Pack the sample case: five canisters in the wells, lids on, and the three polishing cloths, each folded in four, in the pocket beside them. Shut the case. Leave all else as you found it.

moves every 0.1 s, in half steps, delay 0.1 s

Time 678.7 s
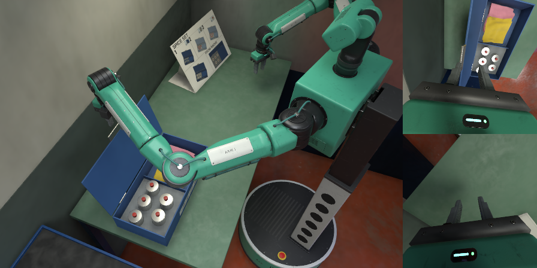C551 R574776580499600500422500437038e657686608 L422720438500600500593499464040e484699378

Le495498511
L501498502
hold
hold
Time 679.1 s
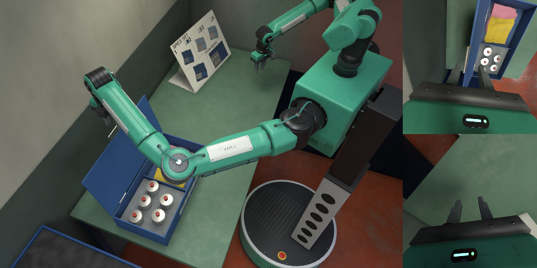C551 R574776580499600500422500437038e657686608 L419720439500600500593500464040e484698379

L503500500501500502486
L503502500
L502506499
L502512499
L500518500
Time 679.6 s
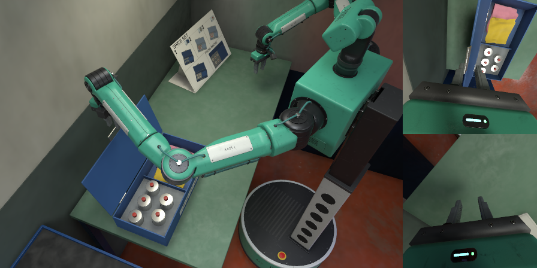C551 R574776580499600500422500437038e657686608 L419721439499600500593501464026e484698379

L500520500
L500520500
L500520500
L500520500
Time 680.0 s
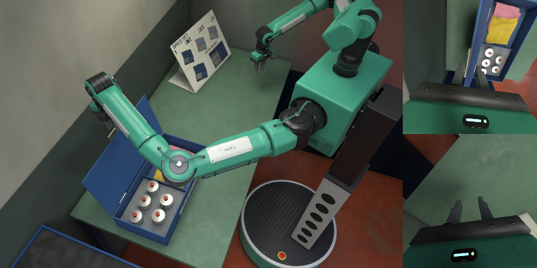C551 R574776580499600500422500437038e657686609 L418726439499600500593501464026e484699378

L498520501
L498516501
L500512500
L502508499
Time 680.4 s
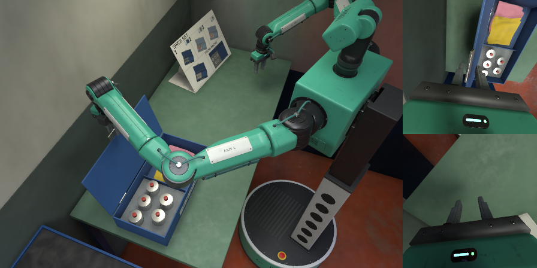C551 R574776580499600500422500437038e657686609 L417731439499600500593501464026e484701378

L503504500
L503500500
hold
hold
